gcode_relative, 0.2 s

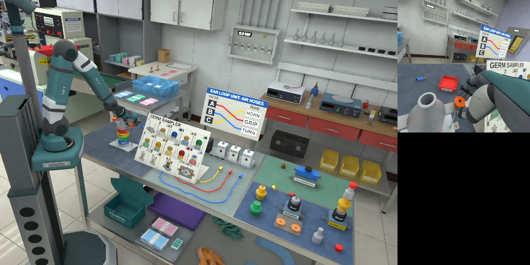R 414 273 1037, -2 44 -90, 100 6 1, 21, tips 7 30 123, 25 66 126, 5 65 125. Base. Camera 334 -1233 1786, 29 83 -47, 95 -29 9

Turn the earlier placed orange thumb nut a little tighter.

G91 G1 X-1.5 Y-0.4 Z24.6 A-1.2 B-0.2 C1.0 S33.9
M100 (thumb) 1.7 -10.7 -0.1
M100 (index) 0.0 10.5 -0.4
M100 (middle) 0.0 9.5 -0.1
